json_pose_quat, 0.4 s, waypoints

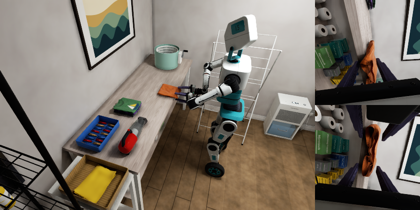R 508 -86 6, 99 4 -14, 14 0 99, 62. L 509 25 7, 97 -20 -13, 14 0 99, 62. Base. Camera 156 1518 1111, 27 -73 -62, -94 -35 0
{"right": {"position": [0.508, -0.086, 0.006], "rotation": [0.454, 0.525, 0.542, 0.474], "gripper": 0.062}, "left": {"position": [0.509, 0.025, 0.007], "rotation": [0.518, 0.576, 0.484, 0.407], "gripper": 0.062}, "base": [0.000, 0.000, 0.000]}

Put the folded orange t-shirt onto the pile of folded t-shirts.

{"right": {"position": [0.507, -0.086, 0.006], "gripper": 0.021}, "left": {"rotation": [0.517, 0.577, 0.484, 0.406], "gripper": 0.022}}
